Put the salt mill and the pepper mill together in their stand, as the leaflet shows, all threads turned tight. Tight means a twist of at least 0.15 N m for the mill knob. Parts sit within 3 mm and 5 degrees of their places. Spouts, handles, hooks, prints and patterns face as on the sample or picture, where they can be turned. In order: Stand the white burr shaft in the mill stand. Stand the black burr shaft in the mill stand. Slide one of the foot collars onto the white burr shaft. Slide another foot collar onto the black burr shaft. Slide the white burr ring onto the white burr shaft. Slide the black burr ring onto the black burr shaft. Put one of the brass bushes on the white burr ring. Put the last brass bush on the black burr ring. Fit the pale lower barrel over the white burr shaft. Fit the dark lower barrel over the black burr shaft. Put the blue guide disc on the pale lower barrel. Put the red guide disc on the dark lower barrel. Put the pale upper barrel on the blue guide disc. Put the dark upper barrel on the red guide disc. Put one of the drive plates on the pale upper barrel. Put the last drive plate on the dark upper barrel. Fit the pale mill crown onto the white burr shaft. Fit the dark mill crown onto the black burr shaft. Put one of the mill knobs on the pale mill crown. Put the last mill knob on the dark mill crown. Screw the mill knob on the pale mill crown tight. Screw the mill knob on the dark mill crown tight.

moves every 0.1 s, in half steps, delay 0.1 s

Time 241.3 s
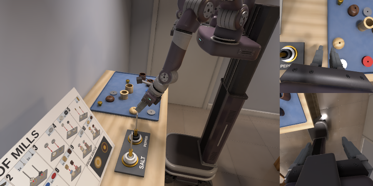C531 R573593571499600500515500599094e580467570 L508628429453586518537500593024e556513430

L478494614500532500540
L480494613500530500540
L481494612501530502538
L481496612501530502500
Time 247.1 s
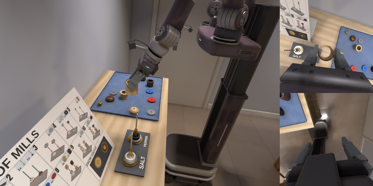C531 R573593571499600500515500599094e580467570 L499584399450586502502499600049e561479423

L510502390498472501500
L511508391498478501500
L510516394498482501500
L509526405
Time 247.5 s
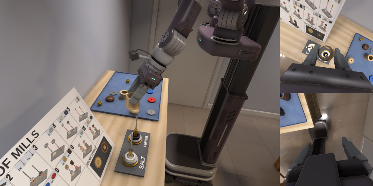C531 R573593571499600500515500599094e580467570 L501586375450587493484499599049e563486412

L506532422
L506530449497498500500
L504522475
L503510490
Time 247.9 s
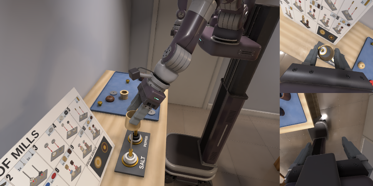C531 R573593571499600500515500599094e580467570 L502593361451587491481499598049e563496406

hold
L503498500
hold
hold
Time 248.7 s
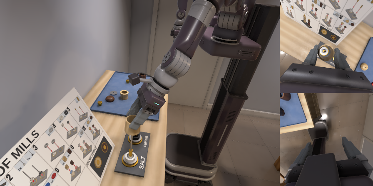C531 R573593571499600500515500599094e580467570 L502596360451587491481500598049e562500404

L503590498
L503600500
L502598503
L502578503
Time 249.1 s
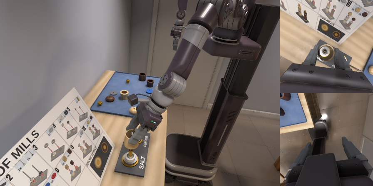C531 R573593571499600500515500599094e580467570 L502616360451587491481499598049e561519402

L502554503
L504532502
L503516500
L503506500
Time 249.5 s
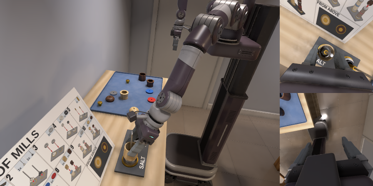C531 R573593571499600500515500599094e580467570 L502627360450586491481499598049e561527402

hold
hold
hold
L502502503
L501508504
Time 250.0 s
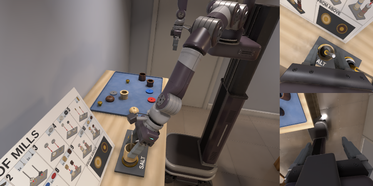C531 R573593571499600500515500599094e580467570 L502628360450586491481499598049e561528402

L501508504
L501506502
hold
hold
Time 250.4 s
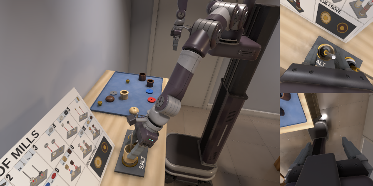C531 R573593571499600500515500599094e580467570 L502631360450586491481499598049e561530403

hold
hold
L504498502500500500513
hold
hold
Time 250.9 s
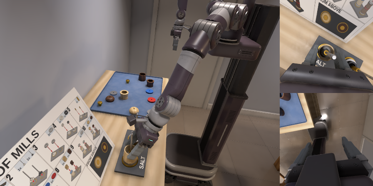C531 R573593571499600500515500599094e580467570 L502631360450586491481499598061e561530402

L503496500
L504494502
L512482506
L523468511
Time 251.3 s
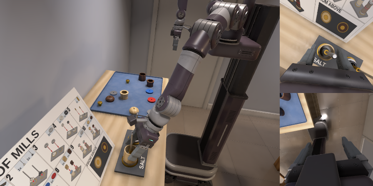C531 R573593571499600500515500599094e580467570 L502630360450586491481499598062e561530402

L540446525
L556434544
L562434566500504500500
L559446586502510499500
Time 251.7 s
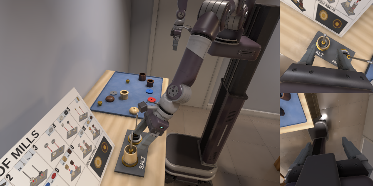C531 R573593571499600500515500599094e580467570 L513617368450586490481500598062e566510405

L551460602502520499500
L542474610502528499500
L534484616502532499500
L527492621502534499500
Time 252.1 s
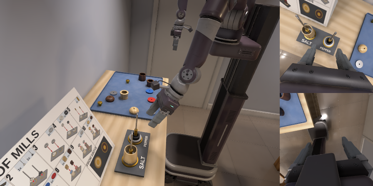C531 R573593571499600500515500599094e580467570 L521611387449586497496500600062e570501412

L523498621502534499500
L520502624502536499500
L514506623502536499500
L510508621503536500500
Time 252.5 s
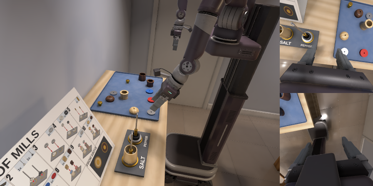C531 R573593571499600500515500599094e580467570 L526612416452587511524501597062e571496426

L507510620503536500500
L507512620503536500500
L504514620501534502500
L503514621501534502505
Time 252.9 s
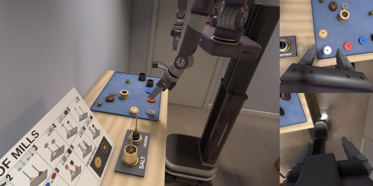C531 R573593571499600500515500599094e580467570 L527614438455587522545500590062e569497434

L499514619503536500500
L498516617503536500500e465514557
L498516617500534500500e461514560
L496516618501536502500
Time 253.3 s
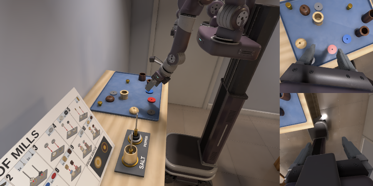C531 R573593571499600500515500599094e580467570 L526618466463587533568500574067e561500450

L493516618503536500500
L492516616503534500500
L492516616501534502500
L491516615501536502500
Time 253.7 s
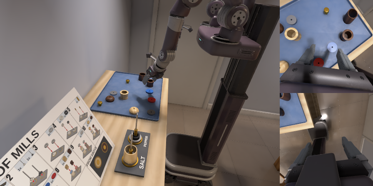C531 R573593572499600500515500599094e580467570 L524622491473587542584500554067e556505466

L488516614503534500500
L485516614503532500500
L484516615501526502500
L483516610501518502500
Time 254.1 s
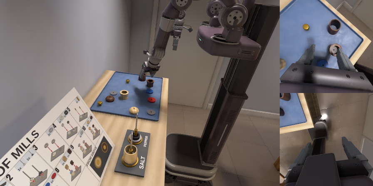C531 R572593572499600500515500599094e580467570 L521626516483587547594500534067e551510481

L482514606501512502500
L484512590
L487508568
L493504542
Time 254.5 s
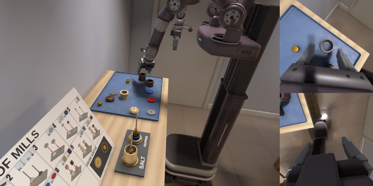C531 R573593572499600500515500599094e580467570 L517630535485587548596500529067e550516494

L497500520
L499498506
hold
L502498499
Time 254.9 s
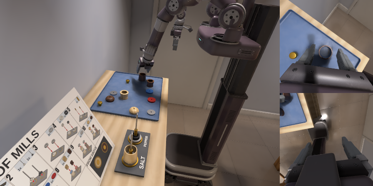C531 R573593572499600500515500599094e580467570 L517630538485586548596500529067e550516496

hold
hold
hold
L502498496
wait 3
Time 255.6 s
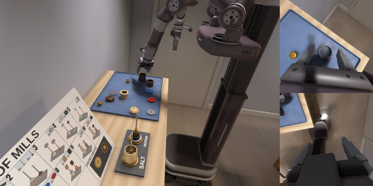C531 R573593572499600500515500599094e580467570 L517630537485586548596500529067e550517495

L502510499
L502520499502500499500
L502526499
L503526498
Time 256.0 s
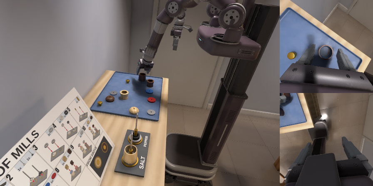C531 R573593572499600500515500599094e580467570 L517634537486586549596500529067e549520495

L502520499
L502510499
hold
hold
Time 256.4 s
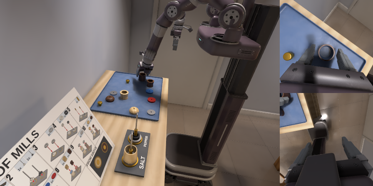C531 R573593572499600500515500599094e580467570 L517637537486586549596500529067e549523495

hold
L502498499500498500460
L502498499500500500460
L502500499500500500460
L503500498500500500490
